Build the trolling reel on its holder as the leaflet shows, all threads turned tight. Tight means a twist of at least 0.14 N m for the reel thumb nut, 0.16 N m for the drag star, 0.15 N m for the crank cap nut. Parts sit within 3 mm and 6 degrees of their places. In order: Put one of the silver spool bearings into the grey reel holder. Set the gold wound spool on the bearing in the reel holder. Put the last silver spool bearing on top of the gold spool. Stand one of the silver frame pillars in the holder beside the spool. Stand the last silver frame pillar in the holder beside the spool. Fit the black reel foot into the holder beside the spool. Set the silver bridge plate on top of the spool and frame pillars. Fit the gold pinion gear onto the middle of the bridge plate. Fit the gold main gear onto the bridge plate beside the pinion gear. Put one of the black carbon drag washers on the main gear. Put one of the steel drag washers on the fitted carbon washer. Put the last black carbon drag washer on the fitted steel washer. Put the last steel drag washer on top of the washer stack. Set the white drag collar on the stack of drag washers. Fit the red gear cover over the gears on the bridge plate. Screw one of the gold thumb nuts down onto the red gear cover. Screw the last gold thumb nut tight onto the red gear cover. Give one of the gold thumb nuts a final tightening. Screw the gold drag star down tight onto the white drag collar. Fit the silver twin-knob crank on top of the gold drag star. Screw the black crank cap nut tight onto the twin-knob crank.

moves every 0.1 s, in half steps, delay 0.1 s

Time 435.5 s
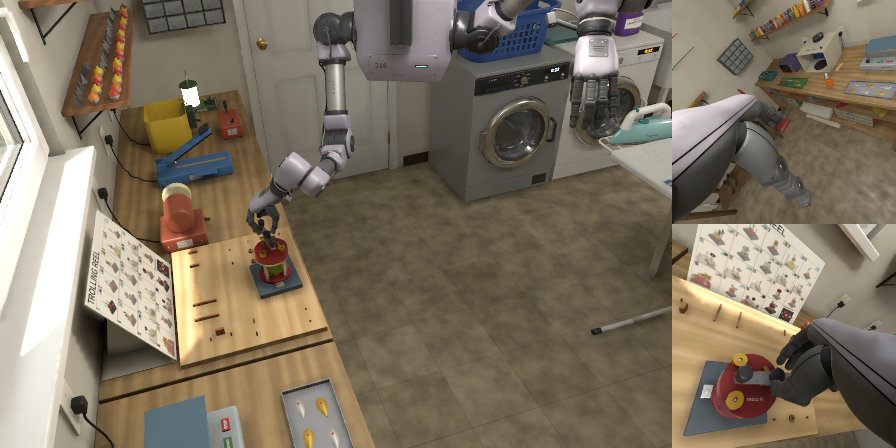C536 R430733570500600501400500501027t515526624i522567625m505568625r488541560l473538554e485704640 L609622505500600500524500597096t515512623i526395624m505394625r484394622l460398603e637567606

R500498500498390500500r500500504l500500504
R500498500498390500500r500500503
R502498500498388500500r500500502
R502498502498390498500
R502498502498392498500
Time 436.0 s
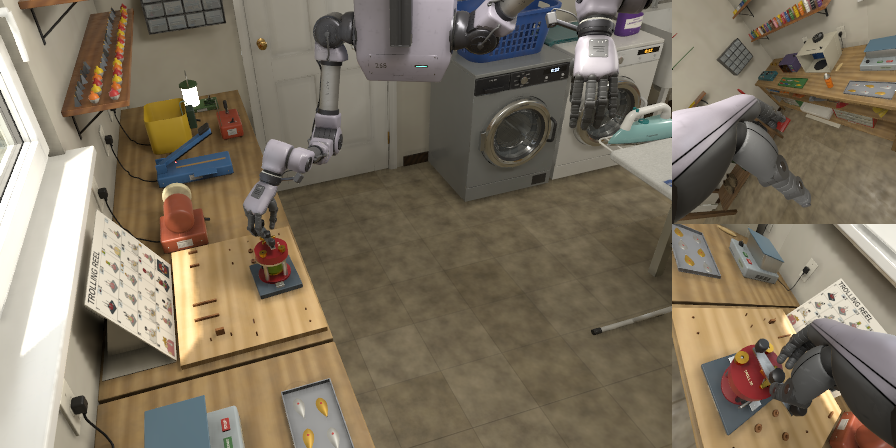C536 R430733570499600501448500415030t515524624i522569625m505569625r489540566l473538559e475711660 L609622505500600500524500597096t515512623i526395624m505394625r484394622l460398603e637567606

R500498502500390498500
R500500502500392498500
R500498502500390496500
R500498502500390496500
R498496500500390496500
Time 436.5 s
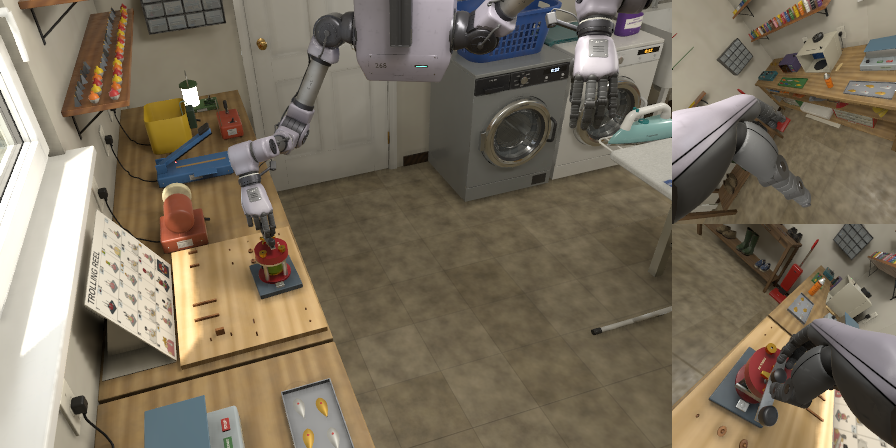C536 R431733571499600501546501411030t515524624i522569625m505569625r489540566l473538559e447703666 L609622505500600500524500597096t515512623i526395624m505394625r484394622l460398603e637567606

R498498500500390498500
R498498500500398498500
R500502500500438496500
R500506500500478498500
R500508502502496500500
